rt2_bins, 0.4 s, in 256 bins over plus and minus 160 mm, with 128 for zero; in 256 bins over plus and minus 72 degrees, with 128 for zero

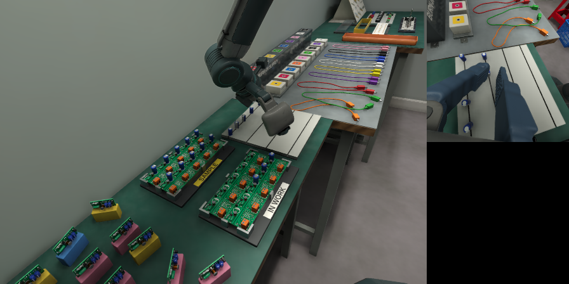R 608 -71 65, -11 -70 -70, -93 32 -17, 18. Base. Camera 285 518 424, 57 -57 -59, -75 -65 -9

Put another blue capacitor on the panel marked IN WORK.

0 137 109 122 114 149 147 204 128 128 128
